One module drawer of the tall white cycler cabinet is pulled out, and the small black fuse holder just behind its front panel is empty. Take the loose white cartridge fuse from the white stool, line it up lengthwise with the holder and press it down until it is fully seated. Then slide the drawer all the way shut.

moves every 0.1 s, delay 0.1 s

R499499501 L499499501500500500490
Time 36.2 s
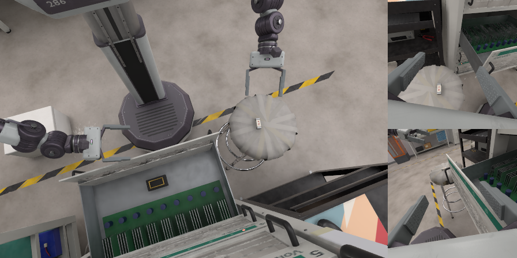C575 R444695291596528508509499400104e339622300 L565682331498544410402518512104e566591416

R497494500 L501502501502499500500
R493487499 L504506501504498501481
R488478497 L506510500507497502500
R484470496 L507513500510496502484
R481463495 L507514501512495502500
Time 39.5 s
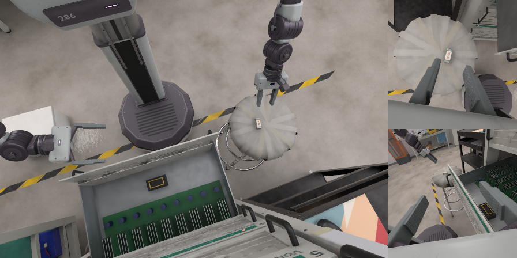C575 R429678287596528508509499400104e320610301 L575715333504585447400499492044e570603407

R499520501e500521500 L500519501e500520500
R499521501e500521500 L499520501e500522500
R499520501e500521500 L499519501e500521500
R499515501e499518500 L499515501e502516499
R499507500e498511500 L500507500e502508499
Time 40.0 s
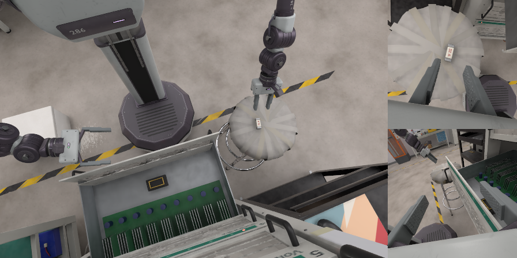C575 R429689287596528508509499400104e320621301 L575726333504585447400500492044e570613407

Le501503499
hold
hold
hold
R500500501 L501508495
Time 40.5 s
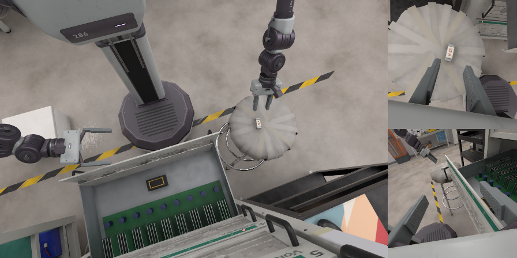C575 R429689287596528508509499400104e319622302 L575726333504585447400500492044e570613407

L503516489499500499500
L503523485
L503527483
L502527482
L501524484
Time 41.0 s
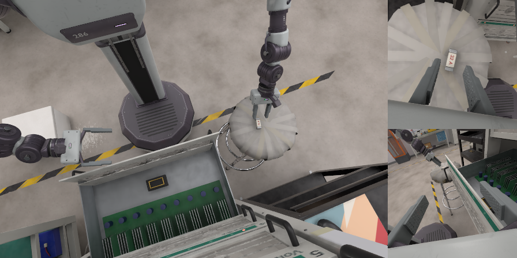C575 R429689287596528508509499400104e319622302 L577739325504584447400500492044e565630404

L501519488
L501514491
L500509495
L499505497
L500502499
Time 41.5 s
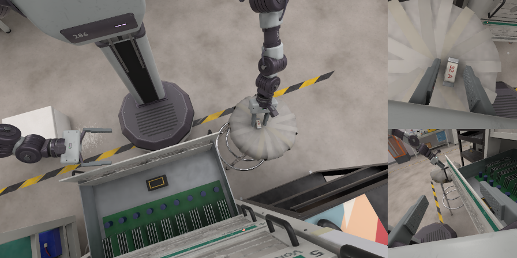C575 R429689287596528508509499400104e319622302 L578746320504585447400500492044e561639399

L500500500
hold
L500499501500501500460
L500499501500501500460
L500499500500500500460
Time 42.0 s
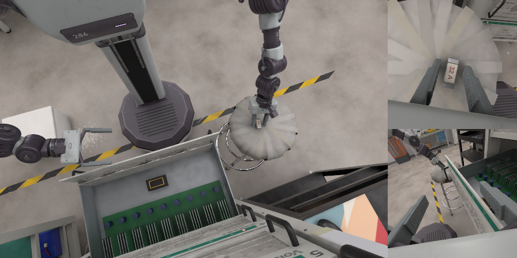C575 R429689287596528508509499400104e319622302 L578746320504585447400500493036e561639398

L499499500500500500464
hold
hold
L500499501
hold
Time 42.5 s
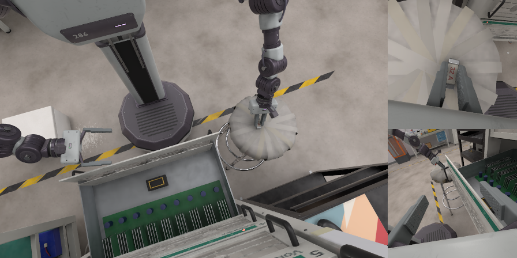C575 R429689287596528508509499400104e319622302 L578746320504585447400500493018e561639398

L500498501
L499493501
L499486500
L498479500
L497472500
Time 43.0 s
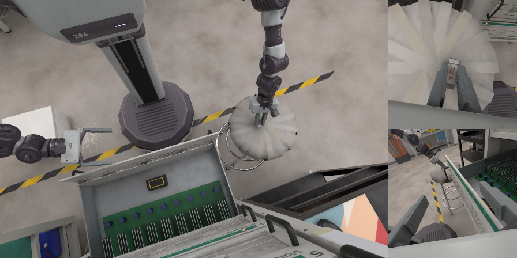C575 R429689287596528508509499400104e319622302 L578741320504585447400500493018e563635400

L495467499500500500500
L495466498
L496471498
L496479499
L497489500
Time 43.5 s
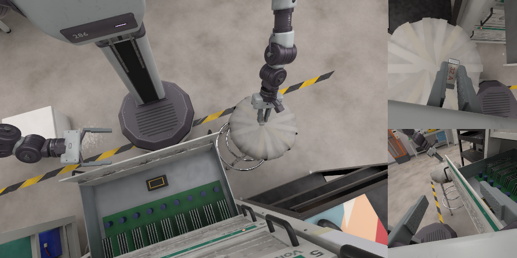C575 R429690287596528508509499400104e319622302 L576726319504585447400500493018e569622403

L499496500
hold
hold
L493491495500503500500
L485482489500507500500
L476475482500512499500
